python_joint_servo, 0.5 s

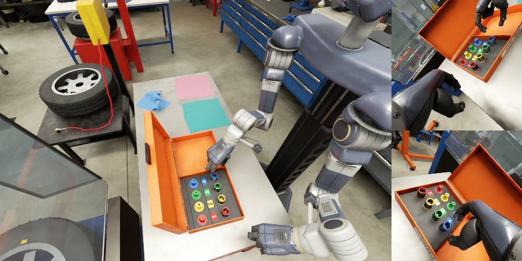R joints -61 25 23 103 -19 -88 10, 430 72 129, 1 1 -100, 93 36 2, 43, tips 15 18 124, 23 76 125, 7 76 125, -10 40 66, -21 39 60. L joints 69 21 -26 113 45 -108 -44, 375 358 144, 0 0 -100, -90 43 0, 33, tips 15 -23 125, 23 -71 126, 7 -71 125, -10 -40 66, -22 -39 60. Torso joints 626. Base. Camera 609 397 817, -16 -61 -77, -97 26 -1
right.servo_j([-1.064, 0.434, 0.402, 1.791, -0.328, -1.531, 0.170])
right.gripper.move(0.043)
right.move_thumb(0.015, 0.018, 0.124)
right.move_index(0.023, 0.076, 0.125)
right.move_middle(0.007, 0.076, 0.125)
right.move_ring(-0.010, 0.040, 0.066)
right.move_little(-0.021, 0.039, 0.060)
left.servo_j([1.198, 0.360, -0.455, 1.978, 0.794, -1.889, -0.767])
left.gripper.move(0.033)
left.move_thumb(0.015, -0.023, 0.125)
left.move_index(0.023, -0.071, 0.126)
left.move_middle(0.007, -0.071, 0.125)
left.move_ring(-0.010, -0.040, 0.066)
left.move_little(-0.022, -0.039, 0.060)
torso.move(0.626)
base.move(0.000, 0.000, 0.000)

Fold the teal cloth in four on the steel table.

right.servo_j([-0.983, 0.304, 0.458, 2.049, -0.222, -1.667, 0.053])
right.move_middle(0.007, 0.077, 0.125)
right.move_little(-0.021, 0.039, 0.059)
left.servo_j([1.199, 0.361, -0.454, 1.976, 0.794, -1.888, -0.769])
left.move_little(-0.021, -0.039, 0.060)
